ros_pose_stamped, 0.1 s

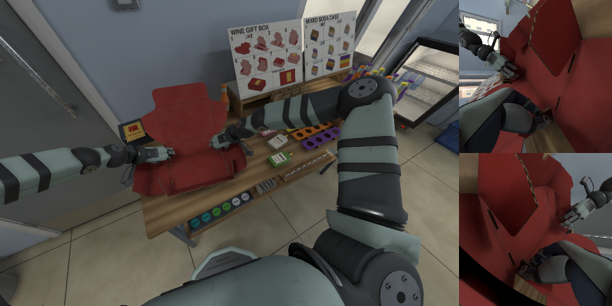R 565 -113 851, 53 -16 -83, 8 99 -14, 10, tips 28 29 106, 19 39 100, 3 63 105, -10 63 102. L 565 134 850, 53 0 -85, 0 100 0, 10, tips 24 -29 105, 16 -39 100, 4 -63 105, -10 -63 102. Base. Camera 128 -21 1367, 59 -17 -79, -28 -96 0
right_pose: {position: {x: 0.5648, y: -0.1129, z: 0.8513}, orientation: {x: 0.020, y: 0.958, z: -0.079, w: 0.276}}
right_gripper: {position: 0.0100}
right_thumb: {thumb_x: 0.0283, thumb_y: 0.0286, thumb_z: 0.1057}
right_index: {index_x: 0.0189, index_y: 0.0393, index_z: 0.0995}
right_middle: {middle_x: 0.0033, middle_y: 0.0630, middle_z: 0.1049}
right_ring: {ring_x: -0.0102, ring_y: 0.0631, ring_z: 0.1022}
left_pose: {position: {x: 0.5651, y: 0.1335, z: 0.8496}, orientation: {x: 0.000, y: 0.962, z: -0.001, w: 0.273}}
left_gripper: {position: 0.0097}
left_thumb: {thumb_x: 0.0240, thumb_y: -0.0287, thumb_z: 0.1053}
left_index: {index_x: 0.0161, index_y: -0.0395, index_z: 0.1003}
left_middle: {middle_x: 0.0036, middle_y: -0.0625, middle_z: 0.1054}
left_ring: {ring_x: -0.0101, ring_y: -0.0627, ring_z: 0.1019}
base: {forward: 0.0000, left: 0.0000, turn_left: 0.000}

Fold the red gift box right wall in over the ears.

right_pose: {position: {x: 0.5645, y: -0.1131, z: 0.8511}, orientation: {x: 0.021, y: 0.957, z: -0.080, w: 0.277}}
right_gripper: {position: 0.0000}
right_thumb: {thumb_x: 0.0276, thumb_y: 0.0372, thumb_z: 0.1038}
right_index: {index_x: 0.0164, index_y: 0.0314, index_z: 0.0944}
right_ring: {ring_x: -0.0103, ring_y: 0.0629, ring_z: 0.1022}
left_pose: {position: {x: 0.5652, y: 0.1339, z: 0.8498}, orientation: {x: -0.002, y: 0.962, z: -0.001, w: 0.274}}
left_gripper: {position: 0.0000}
left_thumb: {thumb_x: 0.0239, thumb_y: -0.0332, thumb_z: 0.1043}
left_index: {index_x: 0.0161, index_y: -0.0360, index_z: 0.0988}
left_middle: {middle_x: 0.0036, middle_y: -0.0625, middle_z: 0.1055}
left_ring: {ring_x: -0.0101, ring_y: -0.0628, ring_z: 0.1020}
base: {forward: 0.0001, left: 0.0001, turn_left: 0.000}
